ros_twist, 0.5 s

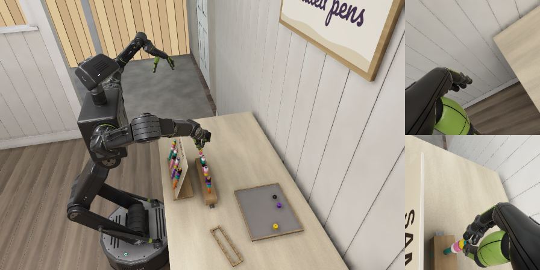R 456 -122 154, 1 0 -100, 55 83 0, 3, tips 15 38 124, 24 56 125, 6 56 125, -10 43 56, -22 42 51. L 338 433 347, 0 0 -100, -99 -10 0, 96, tips 15 12 123, 21 -106 124, 4 -106 125, -13 -107 122, -28 -104 102. Base. Camera 311 -1145 1035, 12 78 -62, 98 -19 -5

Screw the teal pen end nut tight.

right_twist: {linear: {x: 0.000, y: 0.000, z: 0.002}, angular: {x: 0.00, y: 0.00, z: 0.03}}
right_gripper: {position: 0.000}
right_thumb: {thumb_x: -0.001, thumb_y: -0.012, thumb_z: 0.004}
right_index: {index_x: 0.003, index_y: 0.008, index_z: 0.004}
right_middle: {middle_x: 0.000, middle_y: 0.005, middle_z: 0.003}
right_ring: {ring_x: 0.000, ring_y: 0.000, ring_z: 0.000}
right_little: {little_x: 0.000, little_y: 0.000, little_z: 0.000}
left_twist: {linear: {x: 0.000, y: -0.001, z: 0.000}, angular: {x: 0.00, y: 0.00, z: 0.00}}
left_gripper: {position: 0.096}
left_thumb: {thumb_x: 0.000, thumb_y: 0.000, thumb_z: 0.000}
left_index: {index_x: 0.000, index_y: 0.000, index_z: 0.000}
left_middle: {middle_x: 0.000, middle_y: 0.000, middle_z: 0.000}
left_ring: {ring_x: 0.000, ring_y: 0.000, ring_z: 0.000}
left_little: {little_x: 0.000, little_y: 0.000, little_z: 0.000}
cmd_vel: {linear: {x: 0.000, y: 0.000}, angular: {z: 0.000}}
